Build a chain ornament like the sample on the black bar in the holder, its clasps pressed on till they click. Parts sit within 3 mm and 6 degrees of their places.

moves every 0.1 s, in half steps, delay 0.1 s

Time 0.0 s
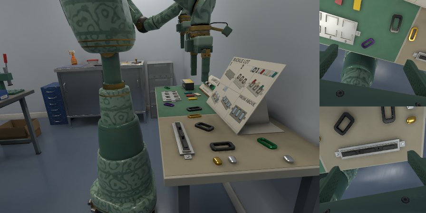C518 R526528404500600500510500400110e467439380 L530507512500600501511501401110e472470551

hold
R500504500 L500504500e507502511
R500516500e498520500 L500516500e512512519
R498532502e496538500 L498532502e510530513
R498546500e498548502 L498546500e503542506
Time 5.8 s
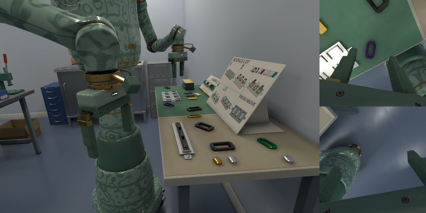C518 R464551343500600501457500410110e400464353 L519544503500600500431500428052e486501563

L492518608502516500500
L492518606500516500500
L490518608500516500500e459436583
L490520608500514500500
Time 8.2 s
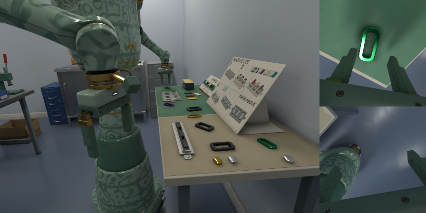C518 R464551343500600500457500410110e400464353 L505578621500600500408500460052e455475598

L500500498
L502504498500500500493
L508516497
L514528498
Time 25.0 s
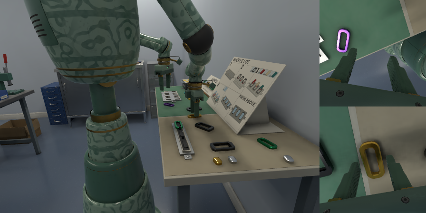C518 R534585461500600500515500401045e523496397 L500557491500600500441500419052e442479527

R500506500
hold
hold
R500500500500500500478
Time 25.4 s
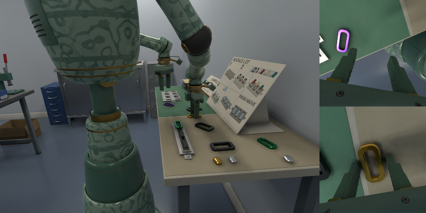C518 R534587460500600500515500401045e522497398 L500557491500600500441500419052e442479527

hold
hold
hold
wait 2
R500484500
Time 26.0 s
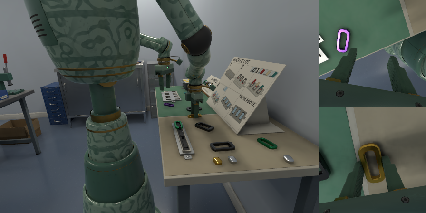C518 R534587461500600500515500401032e522497398 L500557491500600500441500419052e442479527

R500468498500496500500
R497448494500478500500
R492434487500460500500
R479446460500446500500
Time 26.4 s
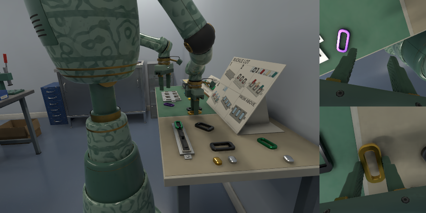C518 R534581460500600500522500402032e525495395 L500557491500600500441500419052e442479527

R466468429498438502500
R457486410498436502500e519474417
R453496407498436500500e513472422
R453502405498436500500
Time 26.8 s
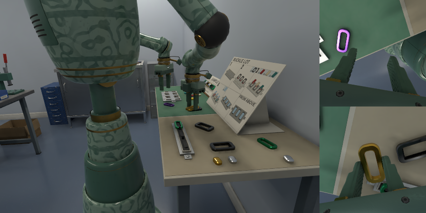C518 R528572447500600500560500420032e530491380 L500557491500600500441500419052e442479527

R453502405498436502500
R455500409500436502500
R455500409500436500500
R458504412498442500500
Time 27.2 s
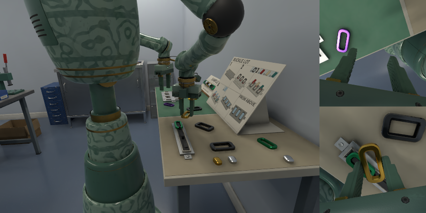C518 R518572427500600500590500457032e531484364 L500557491500600500441500419052e442479527

R463510424498448500500
R474524451500456500500
R487534475500466500500
R495524491500482500500
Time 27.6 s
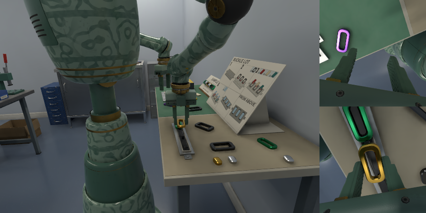C518 R511575412500600500600500496032e530479355 L500557491500600500441500419052e442479527

R500508498500494500500
hold
hold
R502504496
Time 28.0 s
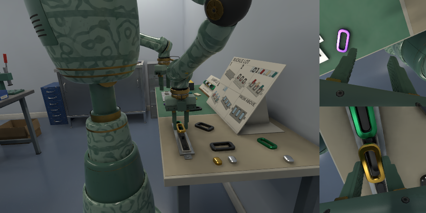C518 R510578410500600500600500505032e530480355 L500557491500600500441500419052e442479527

R503508494
R503512494
R502512498
R500512500
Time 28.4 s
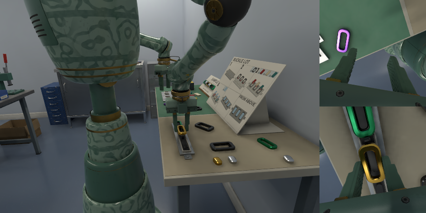C518 R511580409500600500600500504032e529480355 L500557491500600500441500419052e442479527

R498512500
R500510500
R500508500
R500508500
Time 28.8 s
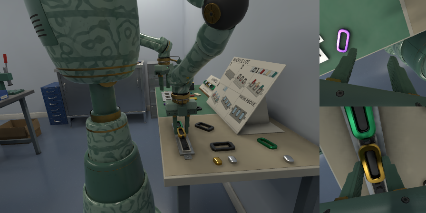C518 R511583409500600500600500504032e529482356 L500557491500600500441500419052e442479527

R500506500
R500504500
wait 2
R500504500500502500520
hold
